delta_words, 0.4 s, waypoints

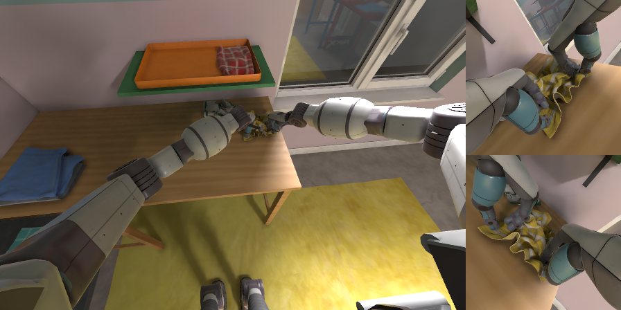R 224 728 685, -2 100 5, -40 -5 92, 0, tips 22 53 151, 30 69 154, 6 68 153. L 83 719 668, 2 100 6, -28 7 -96, 15, tips 21 -40 153, 30 -75 154, 6 -75 154. Base. Head -6 54. Camera 748, 0 81 58, 100 0 0

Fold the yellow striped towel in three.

R down 1 tipaway 0t503522490i499483493m501494497 L left 2 up 5 near 7 tipaway 1 open 16t500509500i500491500m500491500 B500500500 E500500
